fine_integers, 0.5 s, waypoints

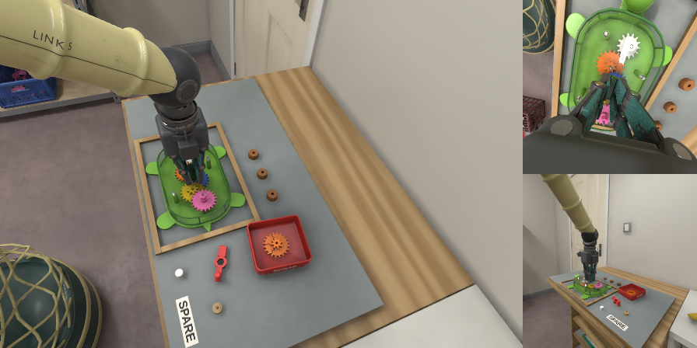R 746 -175 77, 0 0 -100, 99 -12 0, 12. Camera 668 -559 594, 32 49 -81, 88 -48 6
74645,-17453,7743,23541,20778,69,1164

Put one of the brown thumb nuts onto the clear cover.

74593,-17406,7897,23634,20677,71,2181
